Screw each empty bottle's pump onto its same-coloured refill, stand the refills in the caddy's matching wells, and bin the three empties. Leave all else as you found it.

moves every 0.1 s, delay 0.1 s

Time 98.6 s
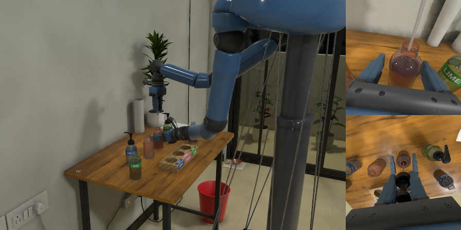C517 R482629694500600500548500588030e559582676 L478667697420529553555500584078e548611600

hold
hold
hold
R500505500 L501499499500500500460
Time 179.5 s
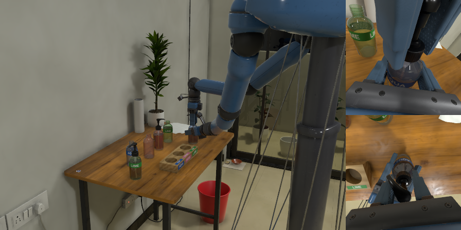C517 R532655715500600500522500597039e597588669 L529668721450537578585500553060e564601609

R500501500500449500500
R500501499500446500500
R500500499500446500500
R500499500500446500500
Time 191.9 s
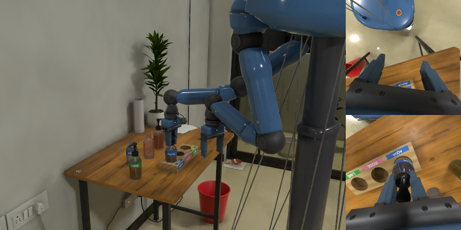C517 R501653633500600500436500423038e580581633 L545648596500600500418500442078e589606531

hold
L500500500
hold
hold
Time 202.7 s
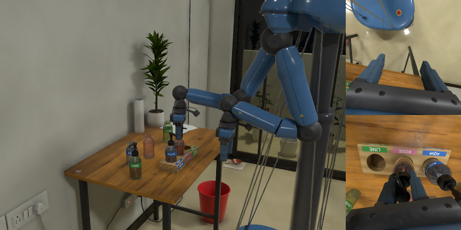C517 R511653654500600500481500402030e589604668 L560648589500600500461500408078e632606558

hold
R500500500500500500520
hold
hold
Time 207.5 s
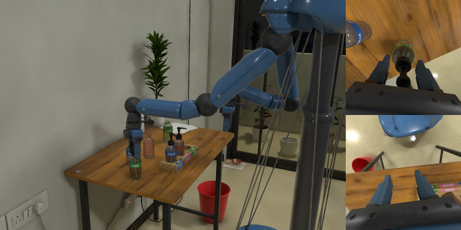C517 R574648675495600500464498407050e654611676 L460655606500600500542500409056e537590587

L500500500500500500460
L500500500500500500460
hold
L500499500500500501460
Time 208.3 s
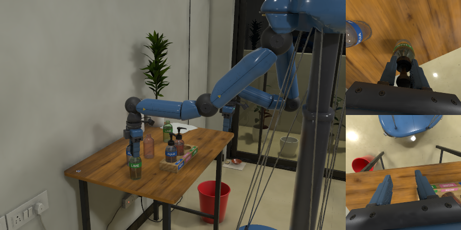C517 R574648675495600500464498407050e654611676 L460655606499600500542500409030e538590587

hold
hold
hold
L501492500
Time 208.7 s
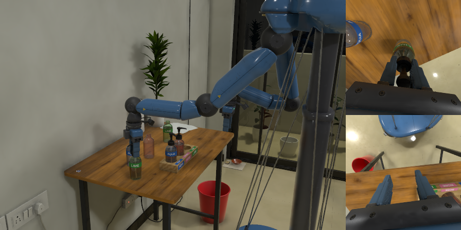C517 R574648675495600500464498407050e654611676 L460655606499600500542500409030e538590587

L501482501
L504473506500501500500
L509468512500503499500
L518473526500506499500
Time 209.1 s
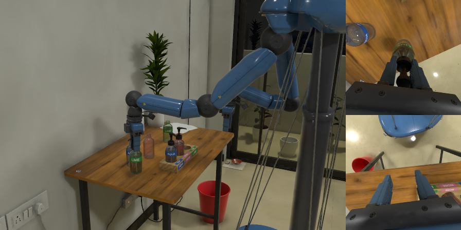C517 R574648675495600500464498407050e654611676 L461647607499600500541500409030e539591587

L526480540500509499500
L530484548500511499500
L530484552500512500500
L529483553500513500500
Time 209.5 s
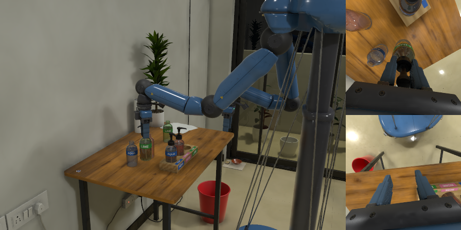C517 R574648675495600500464498407050e654611676 L472638625500600500528500404030e544593594

L527482554500513500500
L527483553500512500500
L529485553501512501500
L533488551501512501500
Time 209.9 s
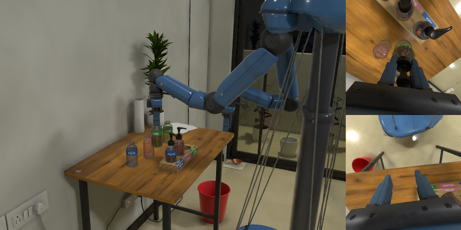C517 R574648675495600500464498407050e654611676 L484631649500600499509500400030e548592605

L536493549501512500500
L541502544500513500500
L545511536500512500500
L546521522500511500500
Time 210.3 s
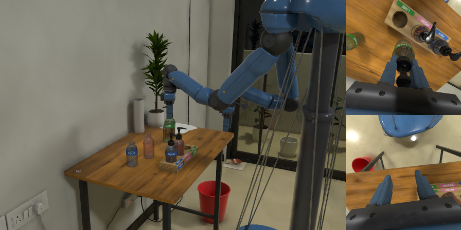C517 R574648675495600500464498407050e654611676 L504631671499600500488500401030e557593615

L545527510500509499500
L535525501500506499500
L523518497500504499500
L511509498
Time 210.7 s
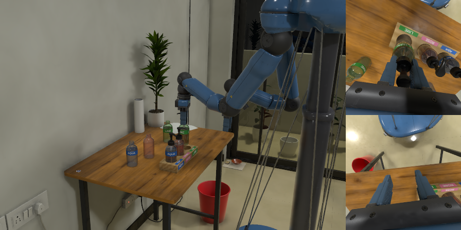C517 R574648675495600500464498407050e654611676 L519642674500600500477500403030e567599612

L503502499
hold
hold
L500499500
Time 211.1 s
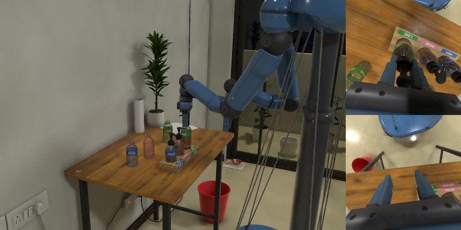C517 R574648675495600499464498407050e654611676 L520642673500600500477500403030e568600612

hold
L500501500
L500503500
L500506500
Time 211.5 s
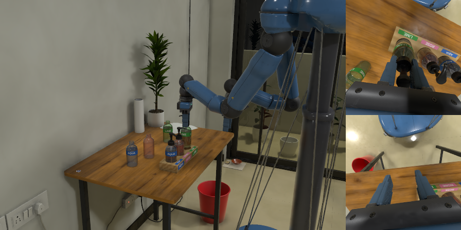C517 R574648675495600500464498407050e654611676 L520643674500600500477500403030e568600612

L500509500
L500512500
L500513500
L500514500
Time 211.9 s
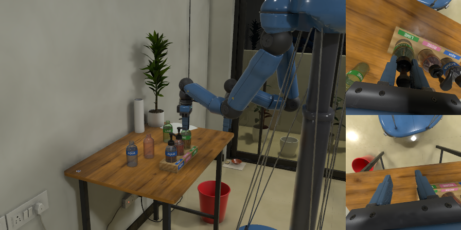C517 R574648675495600500464498407050e654611676 L520648674500600500477500403030e568600611

L500514500
L500510500
L500504500
hold
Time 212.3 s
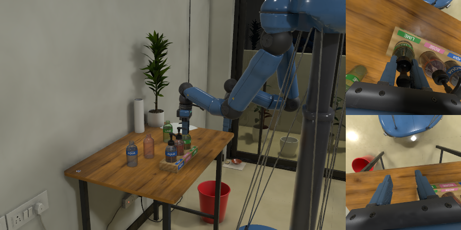C517 R574648675495600500464498407050e654611676 L519653674500600500477500403030e568600611

hold
L500499500
hold
hold
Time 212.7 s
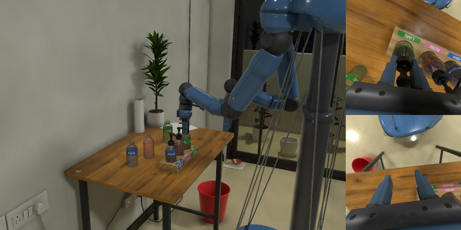C517 R574648675495600499464498407050e654611676 L519653674500600500477500403030e568600611

hold
L500500500500500500520
hold
hold
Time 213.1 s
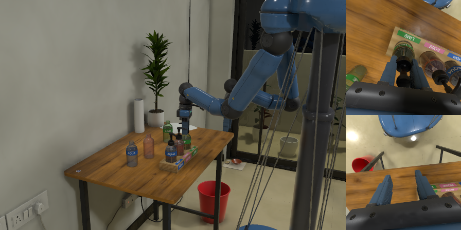C517 R574648675495600500464498407050e654611676 L519653674500600500477500403030e568600611

hold
hold
hold
hold
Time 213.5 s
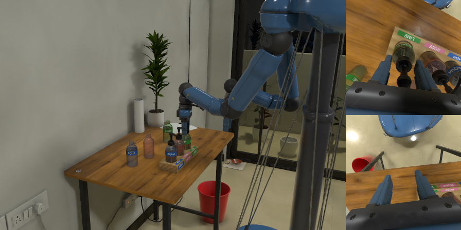C517 R574648675495600500464498407050e654611676 L519653674500600500477500403050e568600611

hold
L500492500
L501483500
L501471500
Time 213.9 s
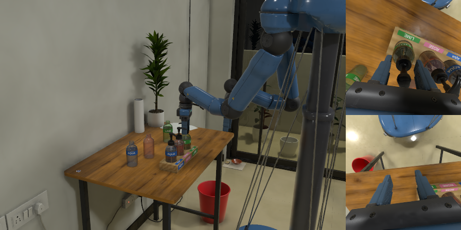C517 R574648675495600500464498407050e654611676 L519649674500600500477500403050e568600611

R497500502 L501462499501500501500
R486501507 L501461496503499503500
R474502512500501500500 L502467492504497504500
R460502518500502500500 L504477486506496504500
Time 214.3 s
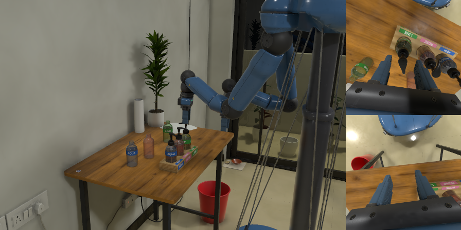C517 R568649678495600499464498407050e647613675 L520633672496600504479503402050e569601610

R450501523 L506487481507495505500
R446500525 L508495477505494504500
R446498524 L510501475503495503500
R445496522 L512508473501496501500
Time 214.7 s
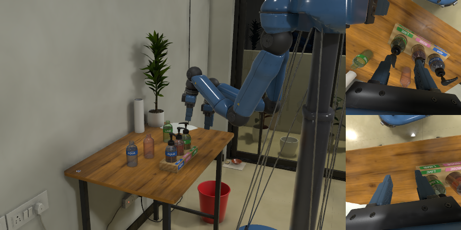C517 R548649687496600499462497407050e629614676 L523630664490599511485510402050e574606603

R443494519501499500500 L513514472499496499500
R442494513501498499500 L512518471498496498500
R441494508501497499500 L511521470497496498500
R441493501501496500500 L512522471496496497500
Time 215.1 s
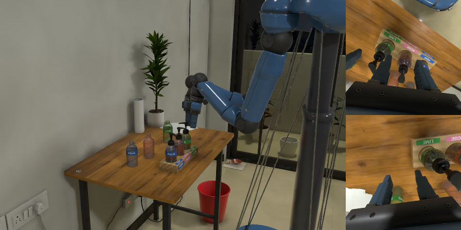C517 R523647694497600499464498407050e604610680 L529636652490599510492509401050e581611592

R441493494500495500500 L512522472496497496500
R443493488500495499500 L511520473497498496500
R448493484500494499500 L510518475498498497500
R460495484500495499500 L508513482499498498500
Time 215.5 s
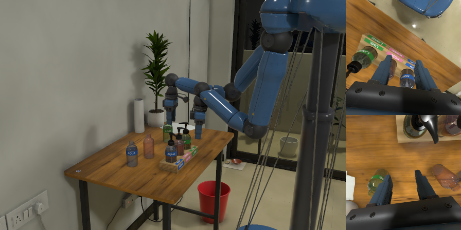C517 R497645691499600500471499404050e579599682 L534646639495600505496504400050e588613583

R474496487500496500500 L505507489499499499500
R488498493 L503503495
R497499497
R500500499500500500500
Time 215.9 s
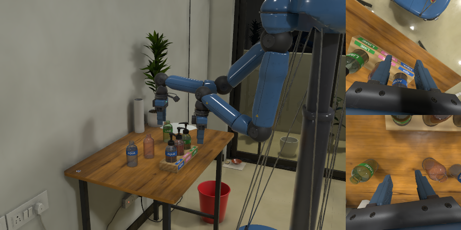C517 R488643687500600500476500403050e567590681 L535649635496600504498503400050e591614579

hold
hold
hold
hold
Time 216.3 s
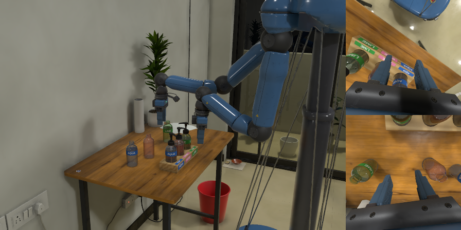C517 R488643687500600500476500403050e567589681 L535649635496600503498503400050e591614579

B502501504
B507502514
B515505527
B522508540
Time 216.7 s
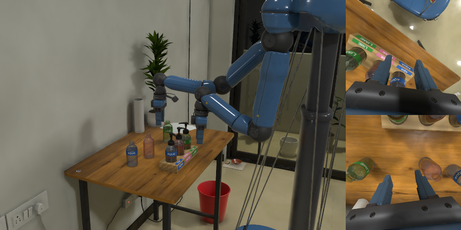C517 R484643683500600499479499402050e565590679 L534648633496600503500503400050e591614578

B526510549
B528511554
B528511553
B525509548
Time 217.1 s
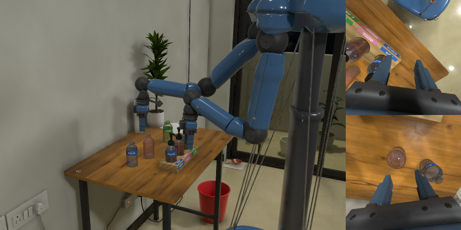C517 R460644654500600500495500400050e540590664 L517649613496600503517503402050e584614570

B520507539
B513505526
B506502512
hold
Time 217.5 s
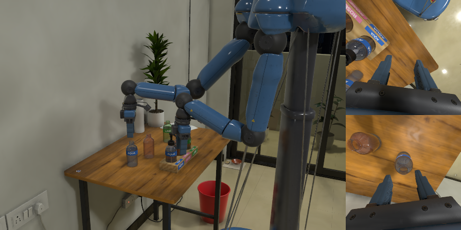C517 R451644639500600500504500400050e530589657 L512649603496600502526503403050e582614566

hold
hold
hold
hold
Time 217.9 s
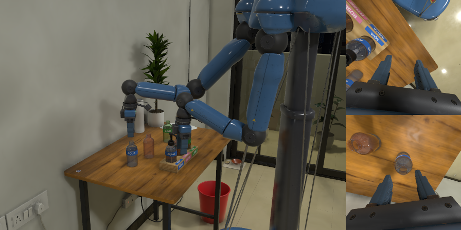C517 R452643640500600500504500400050e530590656 L512649604495600502526503403050e582614566

R499506499
R501513500
R501521500
R501526500
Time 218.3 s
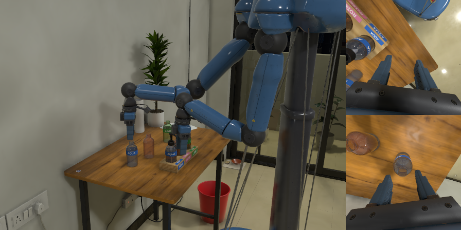C517 R452648640500600500504500400050e530590656 L512649604495600502526503403050e582614566

R500521500
R500513500
R500505500
hold
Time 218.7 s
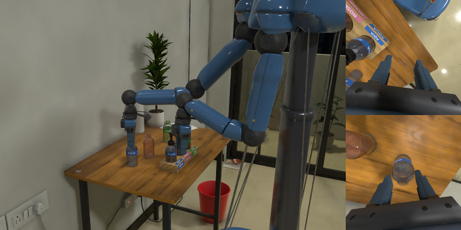C517 R452656640500600500504500400050e530589656 L512649604495600502526503403050e582614566

hold
hold
R500500500
R500500500500500500460
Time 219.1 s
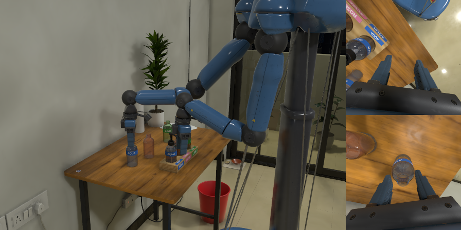C517 R452656640500600500504500400050e530590656 L512649604495600502526503403050e582614566

R500500500500500500460
R500500500500500500460
R500500500500500500460
R500499500500500500468
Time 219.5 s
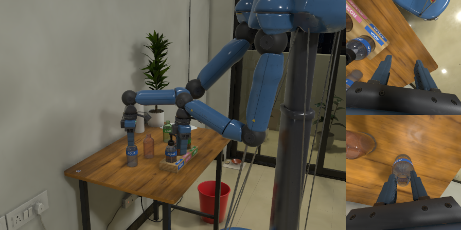C517 R452656640500600500504500400025e530589656 L512649604495600502526503403050e582614566

hold
hold
hold
R500491500
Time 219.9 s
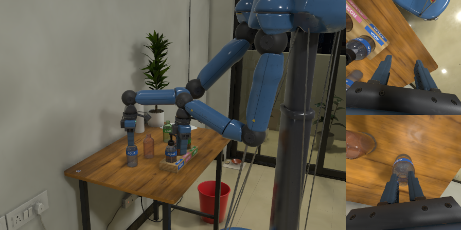C517 R452656640500600500504500400023e530589656 L512649604495600502526503403050e582614566

R501482501
R501473507501501501500
R501468516501503503500 L501500498
R502472533501507506500 L501499496500499500500
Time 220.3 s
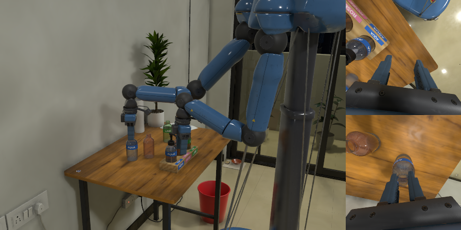C517 R452645643498600500502500400023e532592658 L512649603495600502526503403050e582614565

R504480551501510508500 L501499495500498500500
R507484561502512510500 L501499495500498500500
R510486563503513510500 L500500495500498500500
R513487563504513509500 L500500494
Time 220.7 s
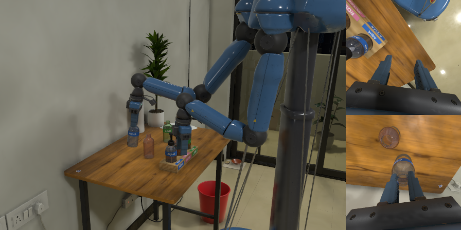C517 R455637667484599504485502401023e541600667 L512649601495600502528503404050e583614565

R516487562505513508500 L501499494500499500500
R520487561505513508500 L501499494500498500500
R524488560505513507500 L501500494500498500500
R528489558504514505500 L501500494500498500500
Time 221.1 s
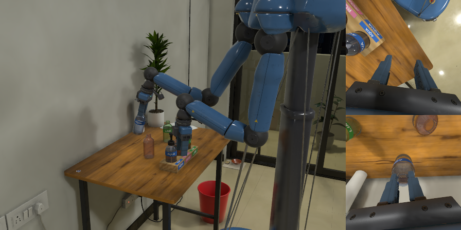C517 R462632691475596513468504406023e549604673 L513648599496600502530504405050e584614564

R531490557504514504500 L501500495500498500500
R535492554503514503500 L500500495
R540495551501514502500 L500499494500498500500
R545498546499515501500 L501499493
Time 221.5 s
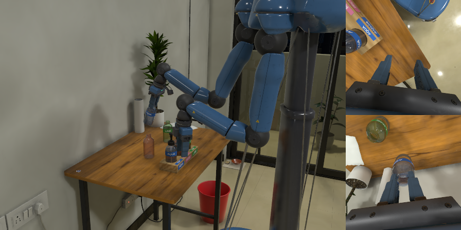C517 R476628716473593523448506415023e559608679 L513649596496600502533504406050e585614563

R549500541498515500500 L501500493500498500500
R553503534495515499500 L500500493500498500500
R554506527492514498500 L500499494499498500500
R544506517491510498500 L501499495499498500500
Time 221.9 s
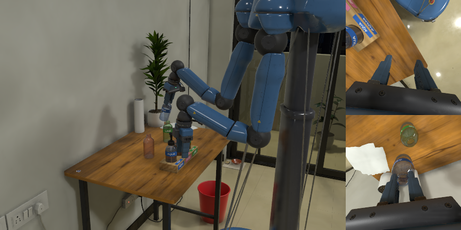C517 R498629733478595522430501428023e569611682 L513648593496600502536504407050e586614563

R530505509493507498500 L501500496
R515503503496504499500
R504501501
R500500500
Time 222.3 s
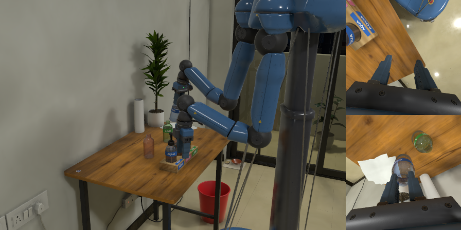C517 R509630736481597516424496435023e575612682 L513648592496600502537503407050e586614562

hold
hold
B498498500
B495494500
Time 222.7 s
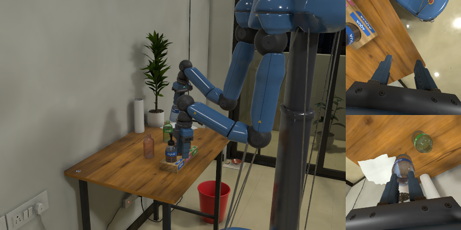C517 R509630736481597516424496435023e575612683 L513648592496600502537503407050e586614562

B491490500
B488487500
B484483499
B481479499
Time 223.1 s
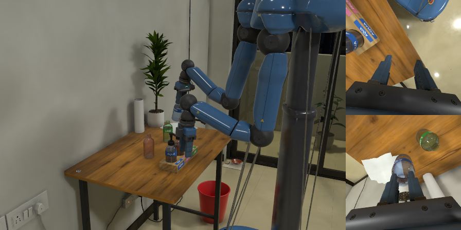C517 R515630742481597516424496435023e580612688 L518649598496600502537503407050e592614568

B478476499
B476473499
B474470499
B472468500
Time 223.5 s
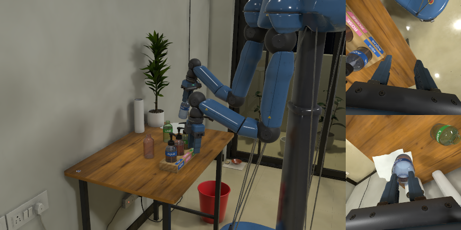C517 R524630752481597516424496435023e588612697 L528649608496600502537503407050e599614577

B469466499
B467465499
B467464499
B467462499
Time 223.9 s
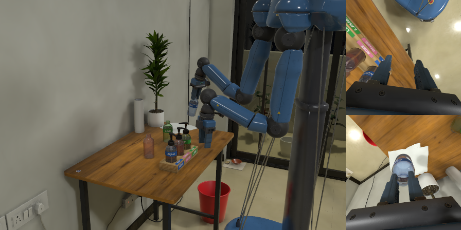C517 R540630770481597516424496435023e605612715 L544648625496600502536503407050e616614595

B466461499
B466462499
B466463498
B467464499
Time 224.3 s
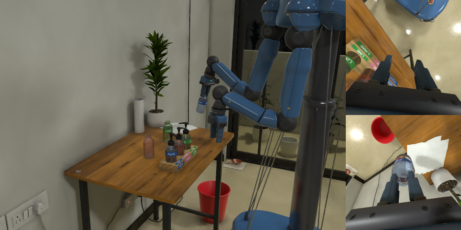C517 R554630785481597516424496436023e617612728 L557648640496600502536503407050e628614608

B468465499
B470467499
B472469499
B474471499
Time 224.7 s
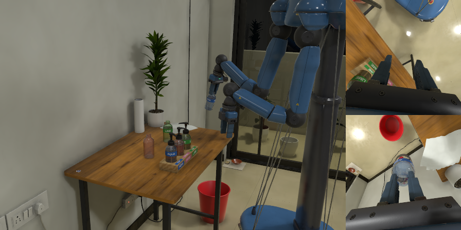C517 R571630801481597516423496436023e635612747 L573648657495600502536503407050e645614626

B477474499
B479477499
B482480500
B485483500
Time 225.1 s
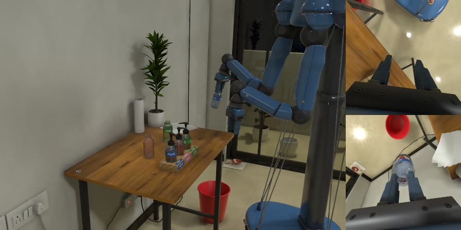C517 R581630812481597516423496436023e645612757 L582648668495600501536503407050e655614637

B489487499
B492492499
B496496500
hold
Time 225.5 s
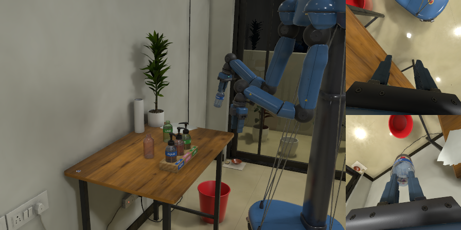C517 R585630816481597516423496436023e649612761 L586648672495600501535503407050e658614640

hold
hold
hold
hold
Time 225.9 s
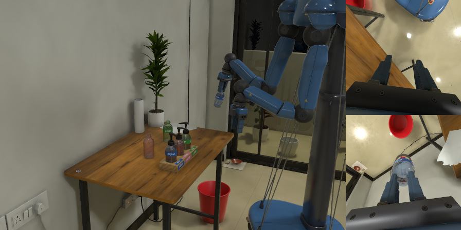C517 R584630816481597516423496436023e649612761 L586649671496600502536503407050e659614641

hold
R500502500 L500502500
R500505499e500506500 L500506499e500506500
R500510499e500511500 L500510499e500512500
